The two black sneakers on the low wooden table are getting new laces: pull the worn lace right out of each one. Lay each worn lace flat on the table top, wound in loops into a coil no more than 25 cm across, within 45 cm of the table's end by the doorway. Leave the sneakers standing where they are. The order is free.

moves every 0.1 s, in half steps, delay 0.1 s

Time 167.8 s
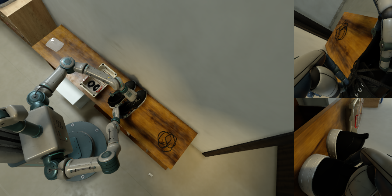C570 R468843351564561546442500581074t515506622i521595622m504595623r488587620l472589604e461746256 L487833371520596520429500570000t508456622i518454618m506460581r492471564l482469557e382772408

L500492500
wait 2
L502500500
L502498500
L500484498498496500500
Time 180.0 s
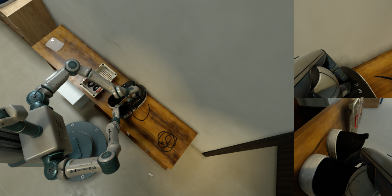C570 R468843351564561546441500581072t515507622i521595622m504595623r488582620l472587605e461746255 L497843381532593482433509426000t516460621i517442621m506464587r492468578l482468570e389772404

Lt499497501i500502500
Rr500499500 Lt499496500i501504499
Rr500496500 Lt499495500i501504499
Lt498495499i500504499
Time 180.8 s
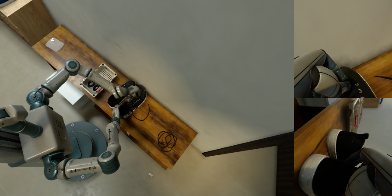C570 R468843351564561546441500581072t515507622i521595622m504595623r488584620l472587605e461746255 L497843381532593482433509426000t517458623i517446621m506463588r492468578l482468570e389772404

Rr500496500 Li501504499
hold
Rr500503500 Lt498497499i500504499
Lt499497498i500501500
Lt499489495i501508497m500502497r500501498l500500499
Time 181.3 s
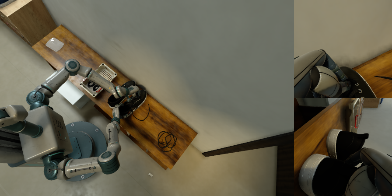C570 R468843351564561546441500581072t515507622i521595622m504595623r488582620l472587605e461746255 L497843381532593482433509426000t517458624i517446620m506462588r492468578l482468570e389772404

Ri500481502r500496499 Lt500483492i502514495m500502496r500501496l501501496
Lt501479490i503518492m500502496
Rr500498500 Li503517493m501502496r500501496l502500496
Rr500504500 Lm501502496r500501496l502500496
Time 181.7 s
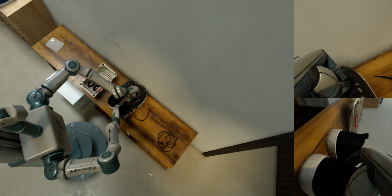C570 R468843351564561546441500581072t515507622i521595622m504595623r488582619l472587605e461746255 L497843381532593482433509426000t517457622i517448620m506463586r492469575l482469567e389772404

Lm501502496r500501496l501500496
Lm500502496r500501496l501501496
Rr500499500 Lm500502496r500501496l500501496
Rr500497500 Lm500502496r500501496l500500496
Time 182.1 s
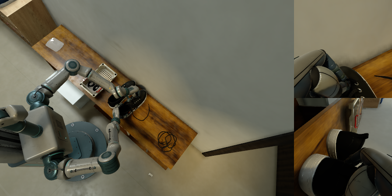C570 R468843351564561546442500581072t515507622i521595622m504595623r488586619l472587605e461746255 L497843381532593482433509426000t517457622i518448620m506463585r492471571l484469561e389772404

Lm500502496r500501496
Rr500502500 L500498500m500502496r500500496
L500492500m501502496r500500496
L500484500t500485494i501512496m501502496l500500499e497500503
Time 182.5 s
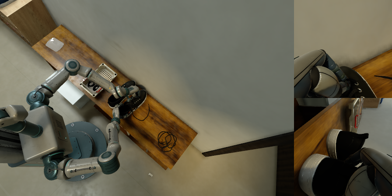C570 R468843351564561546442500581072t515507622i521595622m504595623r488584619l472587605e461746255 L497843381532593482433509426000t517457622i518448620m506464583r492472566l483469557e389772404

Rr500498500 L502474502t499489496i500507497m501502496r500500497
Rr500496500 L500470502r500499498l501500501
L500468500m500501496
Rt502535493r500502500 L500472500i501508497
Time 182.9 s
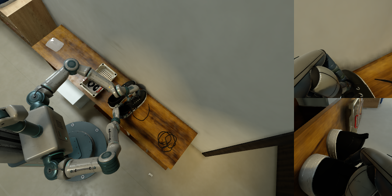C570 R468843351564561546442500581072t515507622i521595622m504595623r488585619l472587605e461746255 L497838381532593482433509426000t517458623i517448620m506464582r492472564l483469556e388770405

L502480502t500487495m500501496l500500501
L500490500m500501496
L500494500t500487495i502509497m501501496
Rr500498500 Lt500486494i502510496m501501496
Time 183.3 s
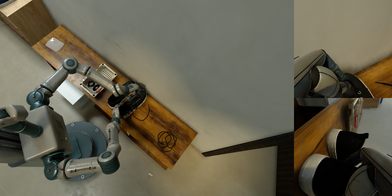C570 R468843351564561546442500581072t515507622i521595622m504595623r487585619l472587605e461746255 L497834381532593482433509426000t516458623i517448620m506464580r492471564l483469557e387768406

Lt500484493i502512495m501501496
Lt501482492i502514494m500501496
Ri499481502r500502500 L500494500504500499500t501480490i503516493m500501496
L500486498508500500500t501479490i503517493m500501496
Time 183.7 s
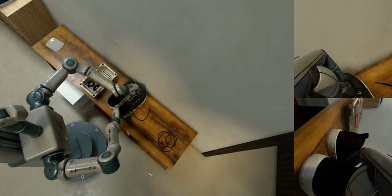C570 R468843351564561546442500581072t515507622i521595622m504595623r488584619l472587605e461746255 L497833381532593482433509426000t516457623i517448620m507464579r492471564l483469557e387768406

L499472496512500499500m500501496
Rr500498500 L499458496518502498500m500501496
L499448496524502497500t502478490
L499444496526502496500m501501497e504486499
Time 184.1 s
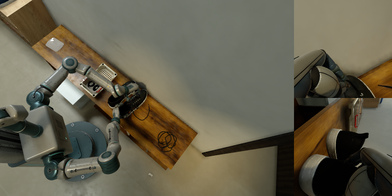C570 R468843351564561546442500581072t514507622i521595622m503595623r487585619l472587605e461746255 L497828381533594491433517428000t515458623i518449620m506465574r492471564l483469557e388765405

Rr500502500 L499444494526502496500e503482497
L499444496524502497500i502516493m500501498e503478497
L499444496524502497500m500501498e507476494
L497446495526502498500e507480494
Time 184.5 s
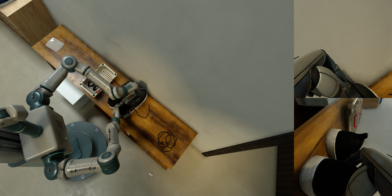C570 R468843351564561546442500581072t514507622i521595622m503595623r487584619l472587605e461746255 L497818380536593506432530433000t515458623i518450620m507466573r492471564l483469557e389761405

L499446494526502498500t502476489m500501498
L499450494524502497500
L499458496520502498500
L498470498514500499500
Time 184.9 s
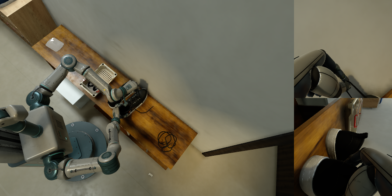C570 R468843351564561546442500581072t514508622i521595622m503595623r487585619l472587605e461746255 L497806380538590523432544441000t516458623i519450620m507466572r492471564l483469557e390757404

Rt504535493r501500500 L500482500508500498500
L500492500
hold
hold
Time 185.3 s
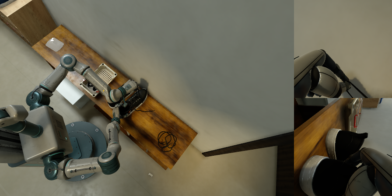C570 R468843351564561546442500581072t514508622i521595622m503595623r487585619l472587605e461746255 L496801380539586531433550446000t516458623i519450620m506466572r492471564l483469557e391755403

L500498500
hold
hold
hold
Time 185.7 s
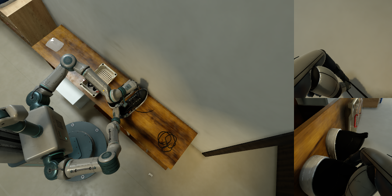C570 R468843351564561546442500581072t514507622i521595622m503595623r487585619l472587605e461746255 L496801380539586531433550446000t516458623i519450620m506466572r492471564l483469557e391755403

hold
hold
hold
hold
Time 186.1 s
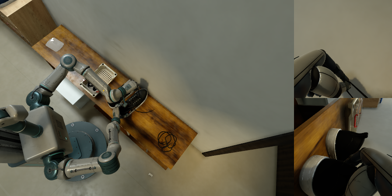C570 R468843351564561546442500581072t514507622i521595622m503595623r487585619l472587605e461746255 L496801380539586531433550446000t516458623i519450620m506466572r492471564l483469557e391755403

hold
hold
hold
L500488500502502500500
L498476500502504498500
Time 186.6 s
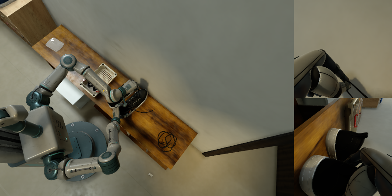C570 R468843351564561546442500581072t514507622i521595622m503595623r487585619l472587605e461746255 L496801380539586531433550446000t516458623i519450620m506466572r492471564l483469557e391755403

L498458498503508493500
L498444498504512491500
Ri500482502r500501500 L496436499506514490500e471484515
L496432499506514490500e472484513
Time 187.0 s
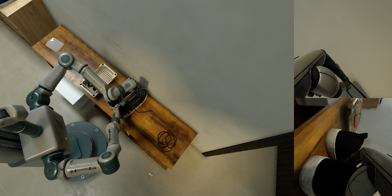C570 R468843351564561546442500581072t514507622i521595622m503595623r487584619l472587605e461746255 L496795380544585531432553450000t516458623i519450620m506466572r492471564l483469557e387752405

L498432498506514490500e472484513
L498430498506514488500e474484510
L496430501506514488500e472486511
L496432499504514491500
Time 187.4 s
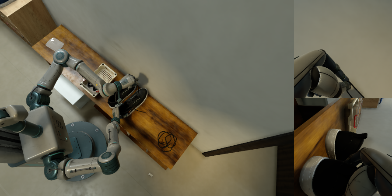C570 R468843351564561547442500581072t514508622i521595622m503595623r487584619l472587605e461746255 L496778380554579530431562461000t515459623i519450619m506466572r492471564l483469557e381749408

L496430499504514491500
L496430499506514488500i501516492
L498424498506512488500
Rt506535493i499482502m502480499r501502500 L498420500504512489500
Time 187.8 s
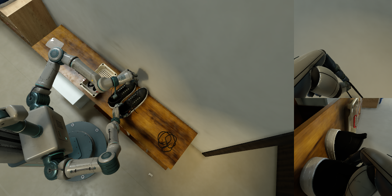C570 R468842351564561547441500581072t513508622i521595622m503595623r486584619l472587605e461745255 L495766379562574527432567470000t515459624i519451619m506466572r492471564l483469557e375746409

L496412501504512489500
L496404501504510489500
Rt505535492i499477502m501484499 L496400499501510487500
L496400499501510487500e489486498
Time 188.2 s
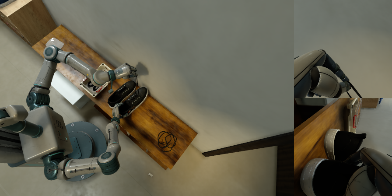C570 R468842351564560547441499581072t512508622i521594622m503596623r485584619l472587605e461745254 L495745379571567523437574479000t515459624i519451619m506466572r492471564l483469557e371742410

L496400499501508487500
L498402500501508487500
L498404498504510489500
L498406498504510489500
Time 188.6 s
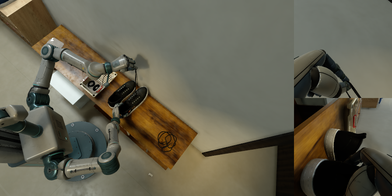C570 R468842351564560547442499581072t512508622i521594622m503596623r485584619l472587605e461746255 L494726379577560519442580483000t515459624i519451619m506466572r492471564l483469557e369738409

L498406498501510487500
L500410500502510489500
L500408502502510489500
L500408500503510487500
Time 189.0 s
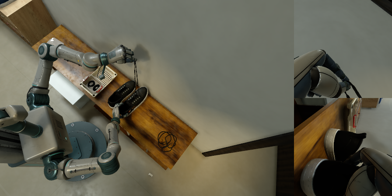C570 R468842351564560547442499581072t512508622i521594622m503596623r485584619l472587605e461746255 L493701378584552514449586490000t515458623i519450619m506466572r492471564l483469557e369732406

L500410500503508487500e511480485
L500408502502508489500e514480482
L500412502502508489500
L500418502502508489500
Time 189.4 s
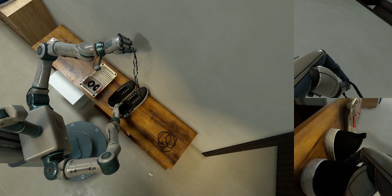C570 R468842351564560547442499581072t512508622i521594622m503596623r485584619l472587605e461746255 L493680377589544509456590495000t515458623i519450619m506466572r492471564l483469557e371726403

L500440502502506491500
L502462502501504494500
L503482503
hold
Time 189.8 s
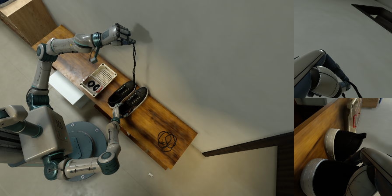C570 R468842351564560547442499581072t512508622i521594622m503596623r485584619l472587605e461746255 L492666377592538505462592498000t515458623i519450619m506466572r492471564l483469557e373722398

hold
hold
hold
hold
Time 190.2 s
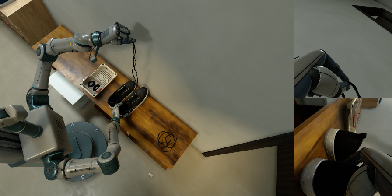C570 R468842351564560547442499581072t512508622i521594622m503596623r485584619l472587605e461746255 L492665377593538505462593498000t515458623i519450619m506466572r492471564l483469557e373722398

L507504503
L507506503
hold
hold
